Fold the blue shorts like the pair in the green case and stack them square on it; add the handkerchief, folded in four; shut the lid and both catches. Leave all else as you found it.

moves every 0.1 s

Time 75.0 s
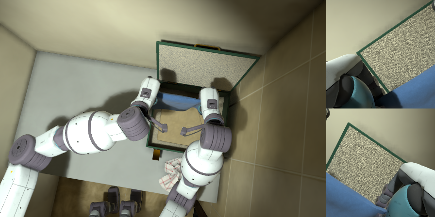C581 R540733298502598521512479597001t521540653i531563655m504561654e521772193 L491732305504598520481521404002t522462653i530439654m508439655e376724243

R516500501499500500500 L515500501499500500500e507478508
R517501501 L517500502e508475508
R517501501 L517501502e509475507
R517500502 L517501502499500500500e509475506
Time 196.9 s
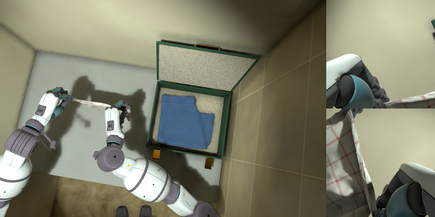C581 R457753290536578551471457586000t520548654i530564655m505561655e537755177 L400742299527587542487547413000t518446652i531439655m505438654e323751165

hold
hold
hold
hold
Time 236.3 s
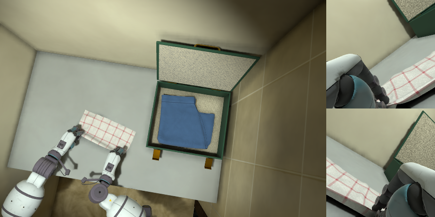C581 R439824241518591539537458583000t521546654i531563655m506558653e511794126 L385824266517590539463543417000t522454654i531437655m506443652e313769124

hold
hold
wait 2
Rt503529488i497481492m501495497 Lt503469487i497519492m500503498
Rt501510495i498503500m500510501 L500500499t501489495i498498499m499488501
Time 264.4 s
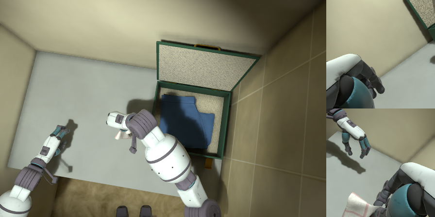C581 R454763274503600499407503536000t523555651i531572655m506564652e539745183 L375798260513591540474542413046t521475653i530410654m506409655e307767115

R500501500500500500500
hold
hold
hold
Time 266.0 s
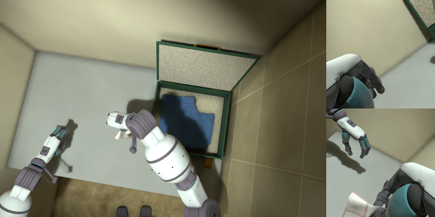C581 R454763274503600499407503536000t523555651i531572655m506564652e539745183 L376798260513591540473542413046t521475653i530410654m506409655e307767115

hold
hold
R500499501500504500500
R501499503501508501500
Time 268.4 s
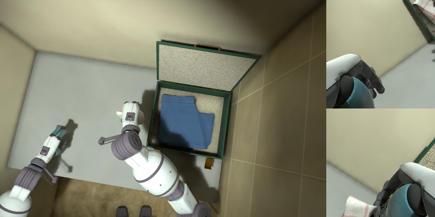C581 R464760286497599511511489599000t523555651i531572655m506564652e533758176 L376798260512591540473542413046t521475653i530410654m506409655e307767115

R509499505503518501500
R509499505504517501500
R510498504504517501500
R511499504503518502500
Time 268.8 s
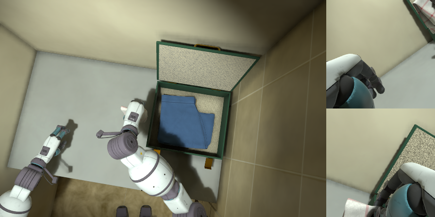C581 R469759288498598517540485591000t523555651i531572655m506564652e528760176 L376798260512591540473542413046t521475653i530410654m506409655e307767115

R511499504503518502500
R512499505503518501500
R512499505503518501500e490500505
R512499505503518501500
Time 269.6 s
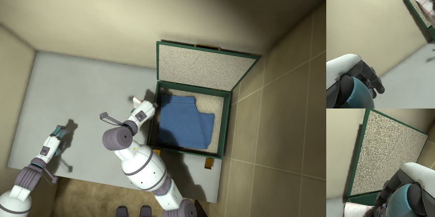C581 R480758293503596527580482557000t523555651i531572655m506563652e518762178 L375798260512591540474542413046t521475653i530410654m506409655e307767115

R523500506507516504500 L500500500
R529501506508516504500e503502496
R532502506508515504500
R534500506509515505500
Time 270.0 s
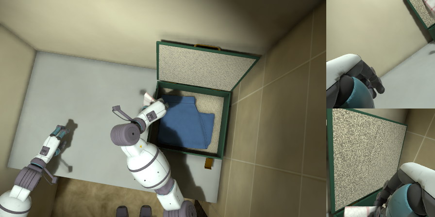C581 R492758296503593537592483535000t523555651i531572655m506563652e519763177 L375798260513591540473542413046t521475653i530410654m506409655e307767115

R533502505509515505500
R533501505508515505500
R530500505508515504500e502502498
R527501505509515504500e500501499
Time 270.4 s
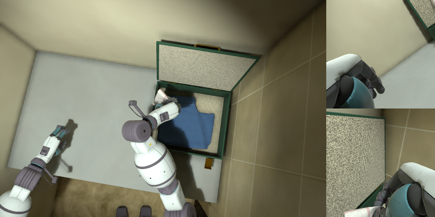C581 R505758299505589546598487515000t523555651i531572655m506563652e519765175 L375798260513591540473542413046t521475653i530410654m506409655e307767115

R525503506509515505500e497502499
R524505507509515506500e494502500
R524513507509514507500e494505497
R524522508509513508500e494507494
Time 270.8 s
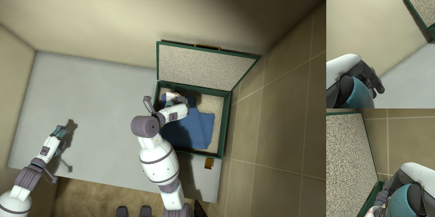C581 R515761302507582556600496492000t523555651i531572655m506563652e517766174 L375798260513591540474542413046t521475653i530410654m506409655e307767115

R521529507510513508500e492509493
R516530506509512507500e491508493
R508522503505507504500
R502507502502503501500
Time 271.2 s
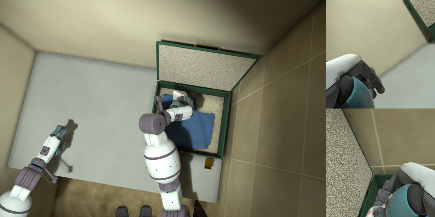C581 R522772305509576564597508477000t523555651i531572655m506563652e514769171 L376798260512591540473542413046t521475653i530410654m506409655e307767115

hold
hold
hold
R502507501502502501500
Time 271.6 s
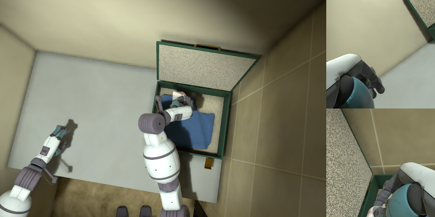C581 R522772305509576564597508476000t523555651i531572655m506563652e514769172 L375798260512591540473542413046t521475653i530410654m506409655e307767115

R503514502503504503500
R501513501502503502500
R500504501
R500500500501501500500
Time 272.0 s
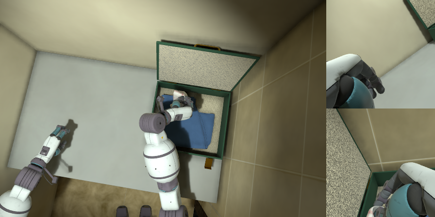C581 R523776306510574566596511473000t523555651i531572655m506563652e512770171 L375798260513591540474542413046t521475653i530410654m506409655e307767115

hold
hold
hold
hold
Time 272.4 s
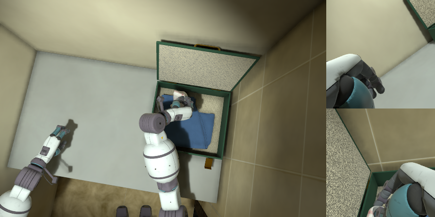C581 R523776306510574566595512472000t523555651i531572655m506563652e512770171 L375798260512591540473542413046t521475653i530410654m506409655e307767115

hold
hold
hold
hold
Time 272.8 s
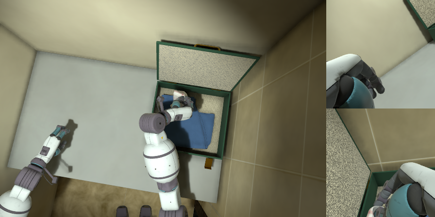C581 R523776306510574566595512472000t523555651i531572655m506563652e512770171 L375798260512591540473542413046t521475653i530410654m506409655e307767115

hold
hold
hold
hold
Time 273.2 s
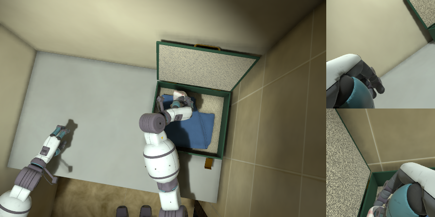C581 R523776306510574566595512472000t523555651i531572655m506563652e512770171 L375798260512591540473542413046t521475653i530410654m506409655e307767115

hold
hold
R500500499501502502500
R501500499502504505500
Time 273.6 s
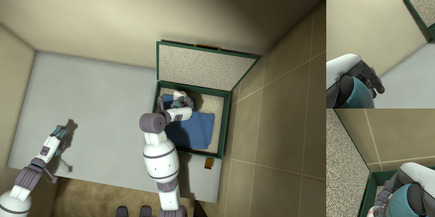C581 R523776306510574567595514471000t523555651i531572655m506563652e512770171 L375798260512591540473542413046t521475653i530410654m506409655e307767115

R501500498504507509500
R502500497506509511500
R501500497506510511500
R501500497506510511500
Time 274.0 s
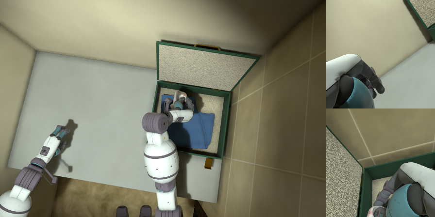C581 R524776305507570571587531461000t523555651i531572655m506563652e507771171 L375798260512591540473542413046t521475653i530410654m506409655e307767115

R501499497506510511500e491502500
R501501497506510512500
R502501497506510512500
R501500497506509512500
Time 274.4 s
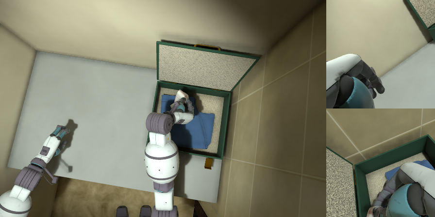C581 R524776304506564577573549453000t524555651i531572655m506563652e503772170 L376798260512591540473542413046t521475653i530410654m506409655e307767115

R501500497505508512500
R501501497505508513500
R501500497505508513500
R502501497505508513500
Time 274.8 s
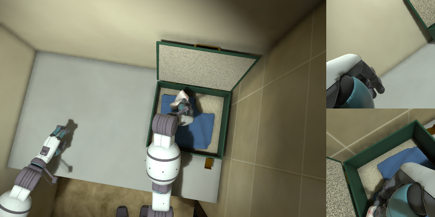C581 R524776303504560580559564450000t524555651i531572655m506563652e497773170 L375798260513591540474542413046t521475653i530410654m506409655e307767115

R502501498505508513500
R501501498505508513500e492500500
R501500497505508513500
R501500497505507513500
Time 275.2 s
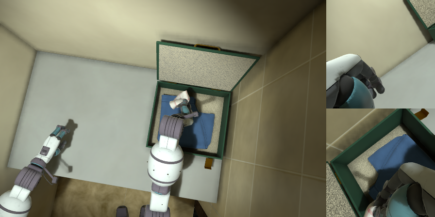C581 R525776302502553585536579450000t524555651i531572655m506563652e493773170 L375798260513591540473542413046t521475653i530410654m506409655e307767115

R501501498504506511500
R501500499503504508500
R500500499
R500500499500501501500
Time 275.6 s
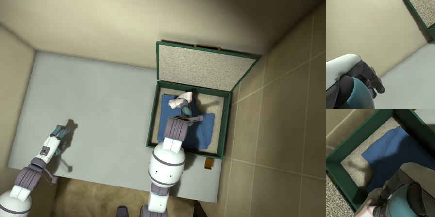C581 R525776301501550586526583451000t524555651i531572655m506563652e490773170 L375798260513591540473542413046t521475653i530410654m506409655e307767115

hold
hold
hold
hold
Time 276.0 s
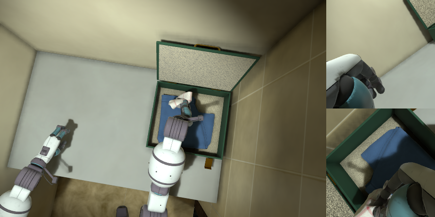C581 R525776301501551586526583451000t524555651i531572655m506563652e489773170 L375798260513591540473542413046t521475653i530410654m506409655e307767115

hold
hold
hold
hold
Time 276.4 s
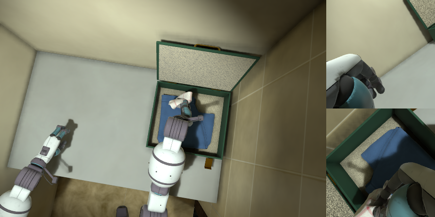C581 R525776301501551586526583451000t524555651i531572655m506563652e490773170 L375798260513591540473542413046t521475653i530410654m506409655e307767115

hold
hold
hold
R499504501501502501500
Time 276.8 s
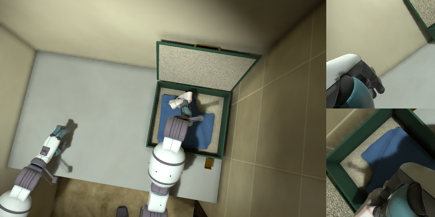C581 R525776301501551586526583451000t524555651i531572655m506563652e490773170 L375798260513591540473542413046t521475653i530410654m506409655e307767115

R497508502501505502500
R496514502500509502500e500502498
R495516502500511502500e506502497
R497519500500511503500e501502497
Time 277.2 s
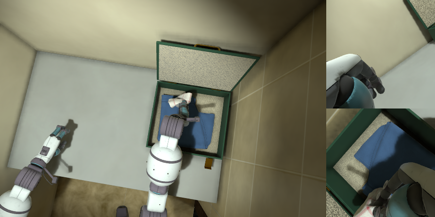C581 R524782302511550586516584449000t524555651i531572655m506563652e489774169 L375798260512591540474542413046t521475653i530410654m506409655e307767115

R498517498500511503500e495502497
R498516491499509503500e498505493
R499514485499506502500e495508489
R501511482499505502500e489508488
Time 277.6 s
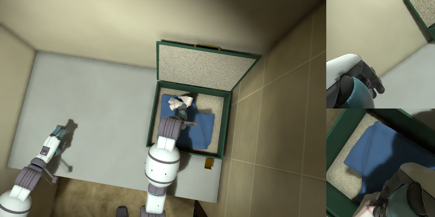C581 R524788298520551584507584447000t524555651i531572655m506563652e488776166 L375798260513591540473542413046t521475653i530410654m506409655e307767115

R500511481499504502500e485507489
R499511482498503501500e487507489
R500513483498503501500e490506490
R500514485497502501500e495506490
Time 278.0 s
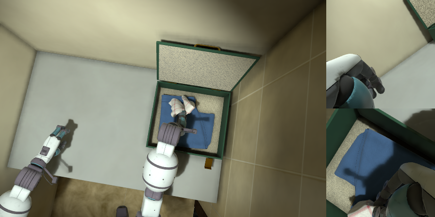C581 R524794290522554581502583444000t524555651i531572655m506563652e482779161 L375798260513591540474542413046t521475653i530410654m506409655e307767115

R501515485496501501500e500506491
R502515486496500501500e503506491
R501516486496500501500e503506490
R501515486496500501500e502506490
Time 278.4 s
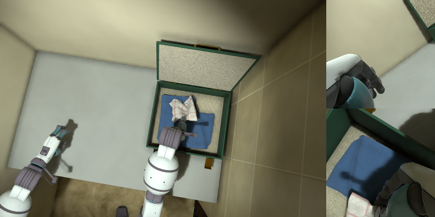C581 R524800284522559578501580440000t524555651i531572655m506563652e483782157 L376798260513591540473542413046t521475653i530410654m506409655e307767115

R501516487497500501500m500496498e502506490
R501513489497500501500e502505492
R500509492
R500505496m501496498
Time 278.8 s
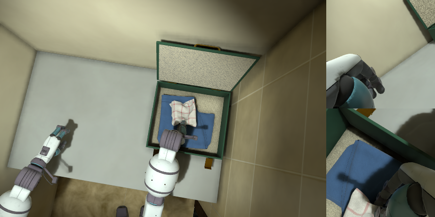C581 R525805279521561576501578437000t524555651i531572655m506563652e484784154 L375798260513591540473542413046t521475653i530410654m506409655e307767115

hold
hold
hold
hold
R499501498498500501500
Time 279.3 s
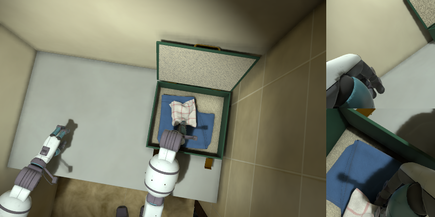C581 R525806279521561576501578437000t524555651i531572655m506563652e484784153 L375798260512591540473542413046t521475653i530410654m506409655e307767115

R498503496497499501500e505500501
R497505495495498501500e509501500
R497507492494498502500e510501500
R496506492493498502500e509500501
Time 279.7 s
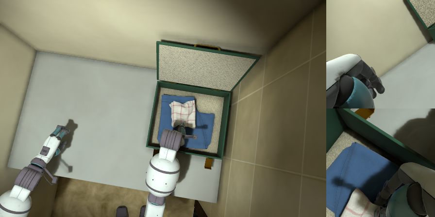C581 R523808277518567572500573432000t524555651i531572655m506563652e486784154 L375798260513591540473542413046t521475653i530410654m506409655e307767115

R496506491493498502500e509499501
R496507491493498502500e506499501
R496508491493498502500
R497507493494498501500
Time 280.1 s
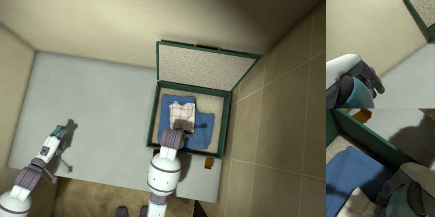C581 R522811273515574566501566425000t524555651i531572655m506563652e489784154 L375798260512591540473542413046t521475653i530410654m506409655e307767115

R498504496496498501500
R499501498498499501500
hold
hold
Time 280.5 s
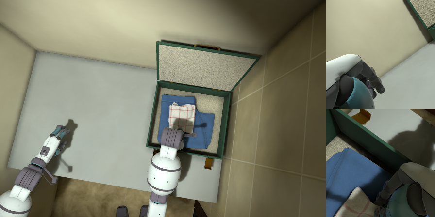C581 R521812271513577563501563423000t524555651i531572655m506563652e489784154 L375798260513591540473542413046t521475653i530410654m506409655e307767115

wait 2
Rt501519491i498480492m500498499
Rt499503497i499493496m500508501
Rt498483502i500508499m500515502
Rt498477503i500513500m500516502
Rt499477503i500515501m500515502
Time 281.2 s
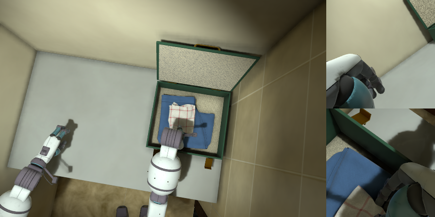C581 R521812271513577563501563423023t521537653i530581654m506579654e489784154 L375798260513591540473542413046t521475653i530410654m506409655e307767115

Rt500489501i500507501
Ri500502500
hold
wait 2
R499500499
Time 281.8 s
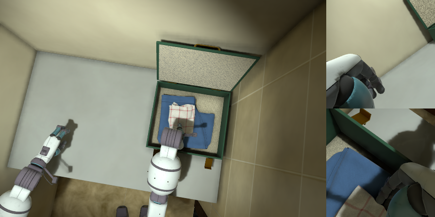C581 R521812271513577563501563423035t521530653i530585655m506586655e489784154 L375798260512591540473542413046t521475653i530410654m506409655e307767115

hold
R500500499
R500499499
hold
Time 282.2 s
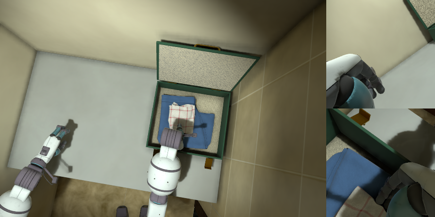C581 R521812271513577563501563423035t521530653i530585655m506586655e489784154 L375798260513591540473542413046t521475653i530410654m506409655e307767115

R500499499
hold
R500500499
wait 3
R499497496
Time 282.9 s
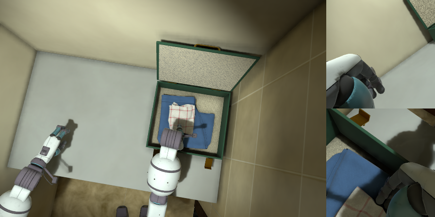C581 R521812270513577563501563423035t521530653i530585655m506586655e489784154 L375798260512591540473542413046t521475653i530410654m506409655e307767115

R499495492
R498491488
R498487486
R497486485499498498500
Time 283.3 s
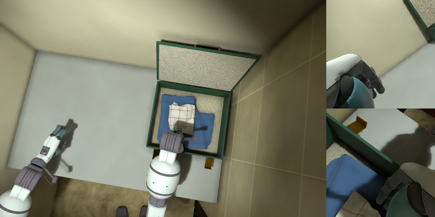C581 R520807266513577563502563423033t521530653i530585655m506582654e488785152 L375798261512591540474542413046t521475653i530410654m506409655e307767115

R497487483500496497500m499503500
R497486482500493495500e508508485
R497485482500491494500m499508501e512508484
R497484482500490493500m499511502e510508484
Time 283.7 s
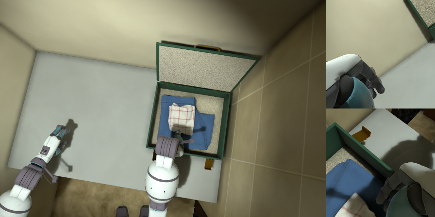C581 R519802263512576563512562423031t521530653i530585655m506577653e491787148 L375799261513591540474542413046t521475653i530410654m506409655e307767115

R497483483500491493500m499513502e498507486
R497482483500491493500m499515502e484506488
R496480487501491494500m500510501e476504491
R497480490500491494500m500503500e477501494
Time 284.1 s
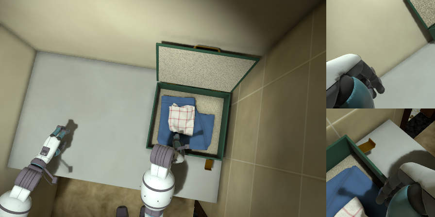C581 R518793256511575565529560426038t521530653i530585655m505592655e486789144 L376798260513591540473542413046t521475653i530410654m506409655e307767115

R497481491500492494500m501495500e480500495
R498485493500494495500m501494499e485500496
R499490494500496496500m500495499e490500497
R499495497
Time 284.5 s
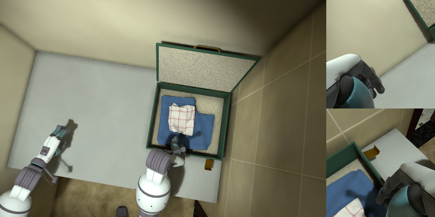C581 R517787253510574566539558429035t521530653i530585655m506586654e479789142 L375798260513591540473542413046t521475653i530410654m506409655e307767115

Rm500499500
hold
hold
R499497502500497497500t500499500i500502500m500502500
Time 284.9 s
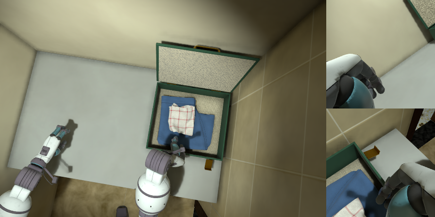C581 R517787253510574566540558429035t521530653i530585655m506586654e479789142 L375798260512591540473542413046t521475653i530410654m506409655e307767115

R498493504499494494500e514502499
R496490506499491491500e523503499
R495489508499488489500t500499500e525502498
R495487509499487488500e523501499
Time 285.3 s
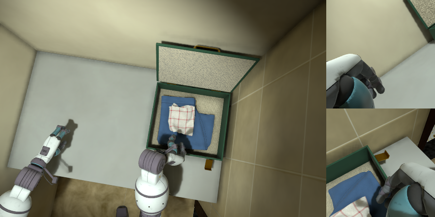C581 R515783256511574567558550435038t521529653i530587655m506588654e487790142 L375798260512591540473542413046t521475653i530410654m506409655e307767115

R495485510499487487500
R494486510499486487500
R494485511499486488500
R495484512500487488500
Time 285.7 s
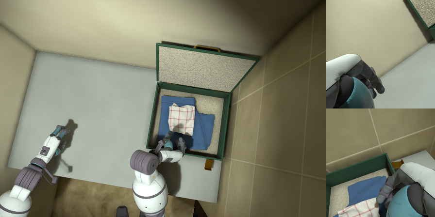C581 R513776260512573568578536448038t521529653i530587655m506588654e496789143 L375798260513591540474542413046t521475653i530410654m506409655e307767115

R496484512500487488500
R496484513499487487500e525496505
R496483513499486487500e526494506
R496483514499486488500e525494506
